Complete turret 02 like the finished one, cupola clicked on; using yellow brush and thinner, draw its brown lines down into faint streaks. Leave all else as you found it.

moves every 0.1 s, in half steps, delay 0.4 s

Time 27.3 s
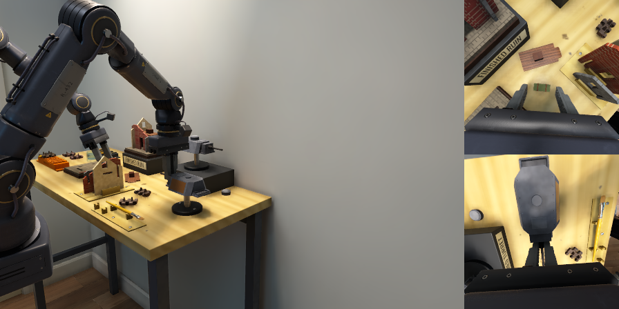C513 R451576494501600500432500427010e424477432 L384583554538593497493500400057e309477526

hold
hold
hold
hold
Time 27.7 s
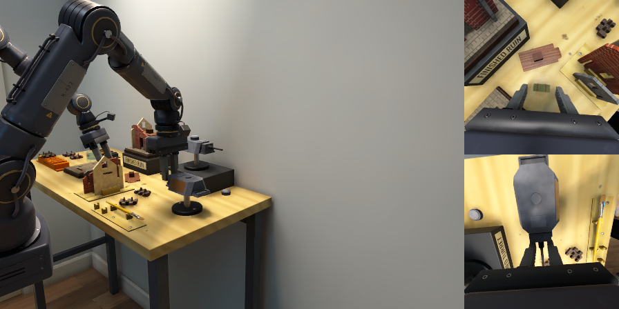C513 R450577495502600499432500427022e424477433 L384583554538593497493500400057e309477526

R500486498
R500470498500500500524
R504446499502500502500
R511424493504502502500
R530414484505504505500
R549416476507506509500
R573442481511508511500
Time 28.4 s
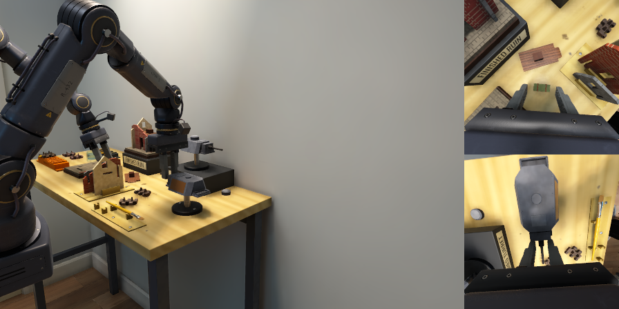C513 R450574495501600499432500427024e423477432 L384583554538593497493500400057e309477526

R583474495514510514500
R585514515515510512500
R578548534513508512500e555552545
R569570545511506509500
